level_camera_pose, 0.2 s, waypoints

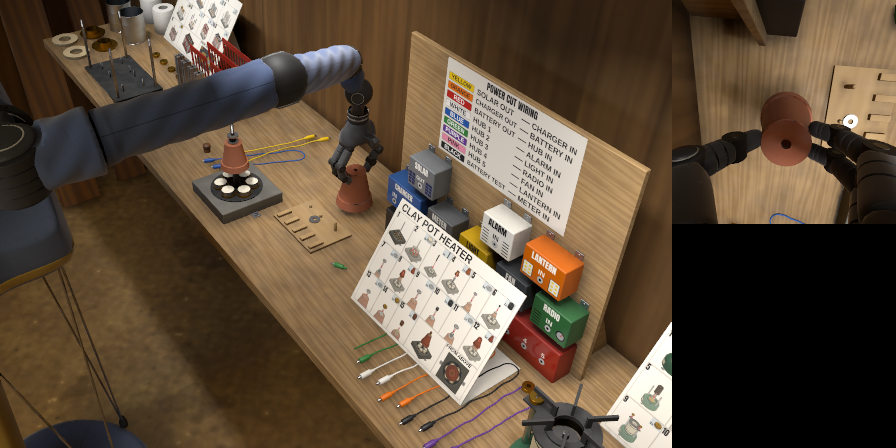R 77 1319 1864, 1 100 0, -82 1 -58, 54, tips 0 -37 167, 15 40 173, -15 39 171. Base. Camera 1439, 1 63 78, 100 -1 0
R519830716501600500418501442054t500500500i500500500m500500500 B500500500

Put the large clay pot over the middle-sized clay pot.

R513824716501600500418500442039t500516494i500487496m500485496
